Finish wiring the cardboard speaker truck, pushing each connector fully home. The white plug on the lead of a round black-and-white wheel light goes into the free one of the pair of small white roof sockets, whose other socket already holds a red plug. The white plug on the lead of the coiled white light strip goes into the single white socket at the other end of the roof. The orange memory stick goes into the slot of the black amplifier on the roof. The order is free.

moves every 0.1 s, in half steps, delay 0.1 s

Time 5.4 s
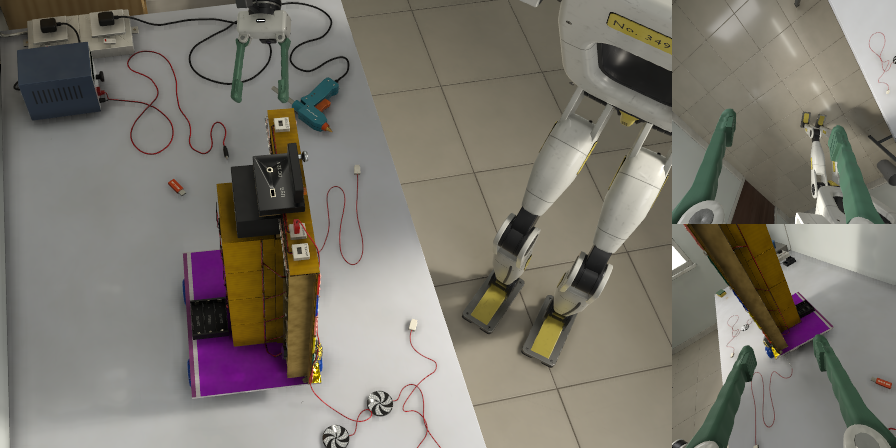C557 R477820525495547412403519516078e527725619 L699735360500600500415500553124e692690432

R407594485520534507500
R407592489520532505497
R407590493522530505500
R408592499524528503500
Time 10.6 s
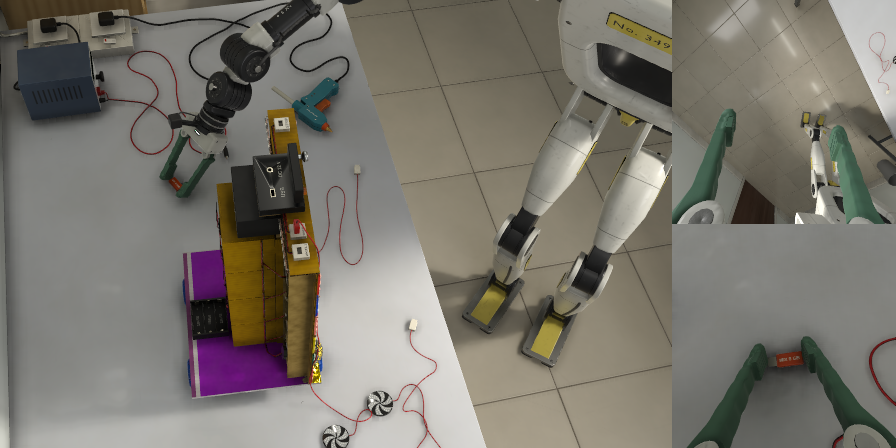C557 R429891524451577459436500577046e521797597 L699735360500600500415500553124e692690432

R509494510500564500500
R511498511500572500500
R511500511500576502500
R511500511502578502500
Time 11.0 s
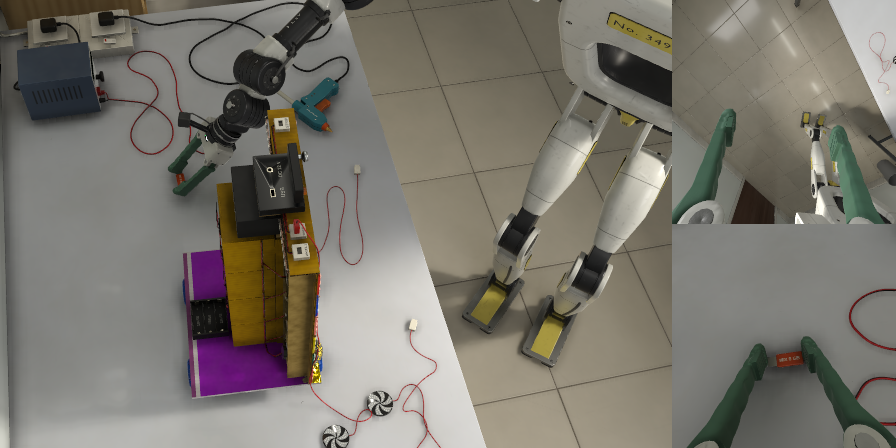C557 R431890526438577486479501598046e523800596 L699735360500600500415500553124e692690432

R513500513502578500500
R513500511502576500500
R515502511502576500500
R517502509502572500500
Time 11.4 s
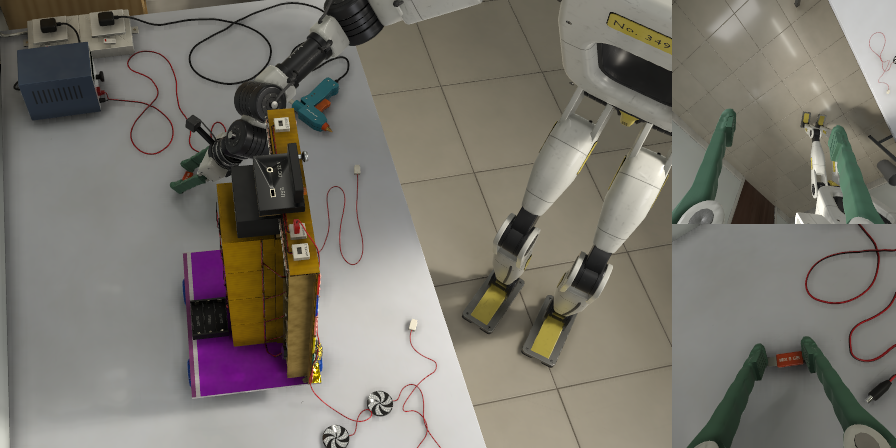C557 R434890529440577521535501594046e526811581 L699735360500600500415500553124e692690432

R516508507502556500500
R510512503502536500500
R504514502502518500500
R502510500500506500517
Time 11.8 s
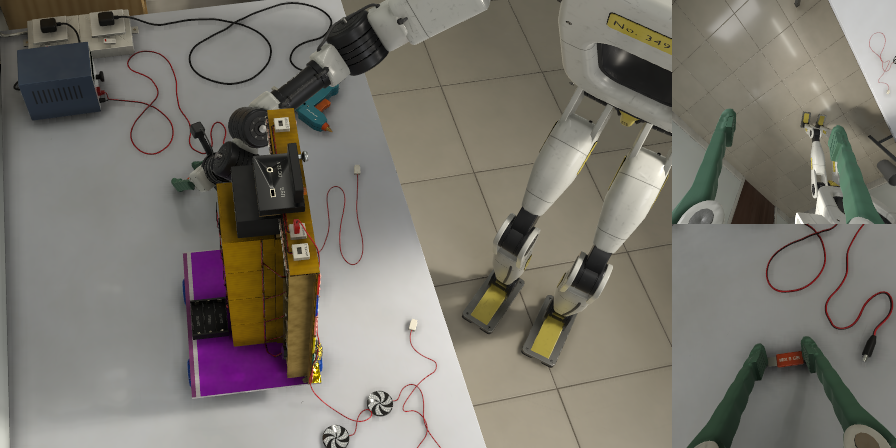C557 R436892530451577542566500575046e527813562 L699735360500600500415500553124e692690432

R500506500
hold
hold
hold
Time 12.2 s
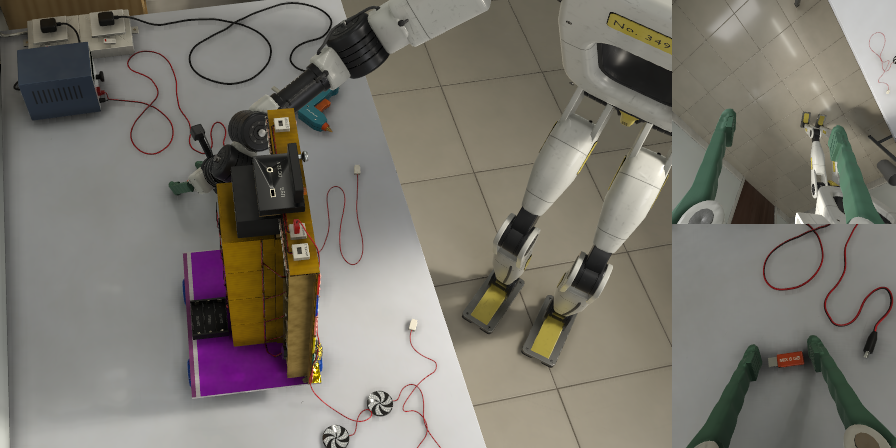C557 R436893530452577543567500575063e527813559 L699735360500600500415500553124e692690432

hold
R500500500
R500490500
R500478502500496502500
R502472504500486504500
R502474506500472506500
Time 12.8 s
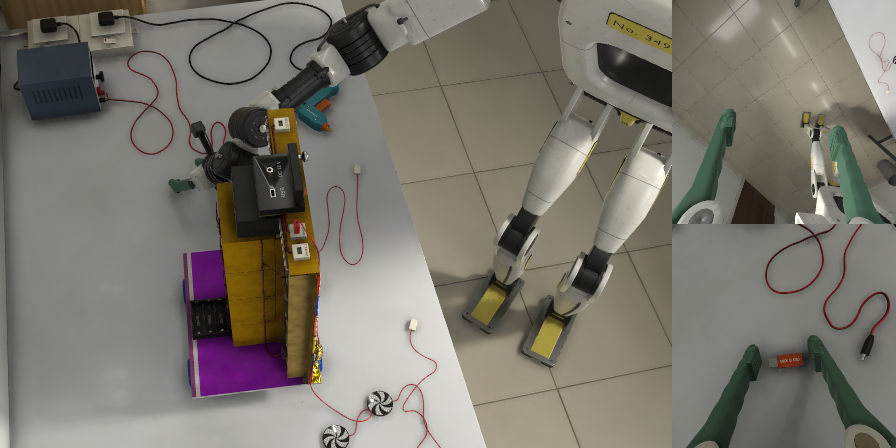C557 R436890531450576541565501576064e527813562 L699735360500600500415500553124e692690432

R505480510499454512500
R507486512499440514497
R511490509499432514500
R512492507499430514494
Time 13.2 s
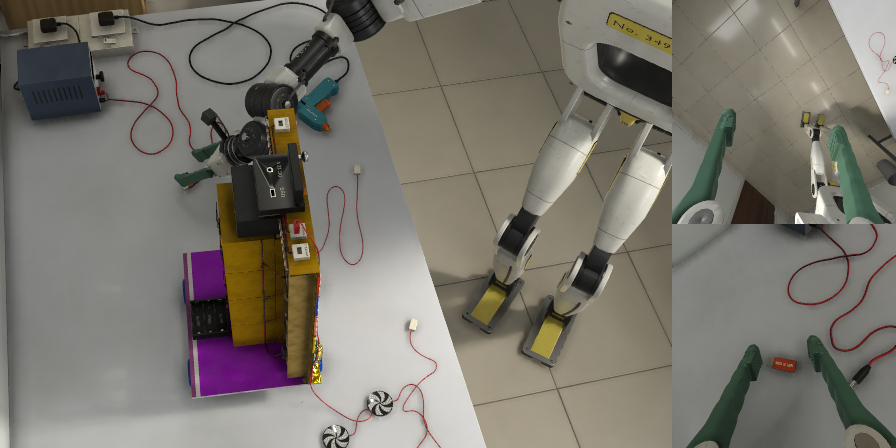C557 R438886533432571520533505594061e527811585 L699735360500600500415500553124e692690432

R517494509499430514500
R517494509499430514496
R517492509497428516500
R515490509497428516496
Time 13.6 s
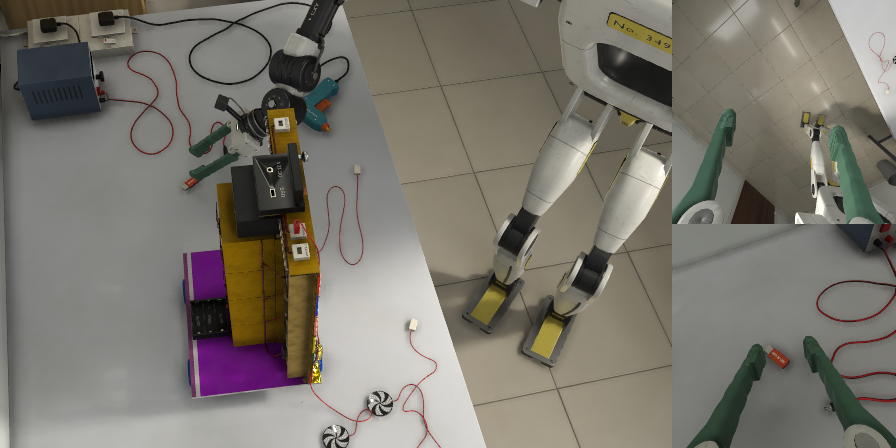C557 R441884534424563482482506598052e523792608 L699735360500600500415500553124e692690432

R515490509499430516500
R513490509499432516497
R510494503497444514500
R502498498497460510500
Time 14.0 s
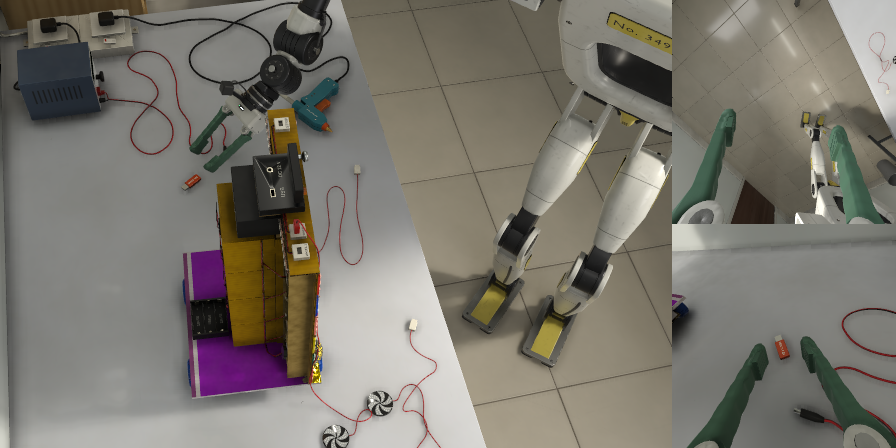C557 R445882536436555447437502578045e523780616 L699735360500600500415500553124e692690432

R498506496498476506500
R494504494500488504500
hold
hold
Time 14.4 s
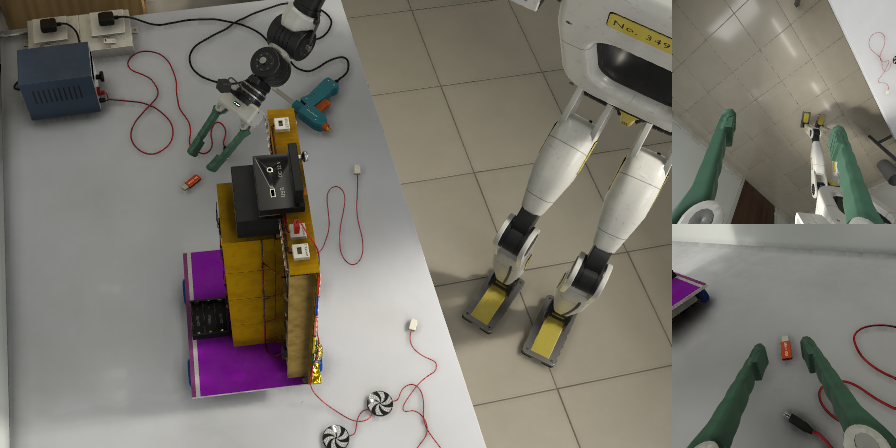C557 R444883535443552437426500567045e524782616 L699735360500600500415500553124e692690432

hold
R498512496
R494524492498500500497
R489532491
R487530491500500500493
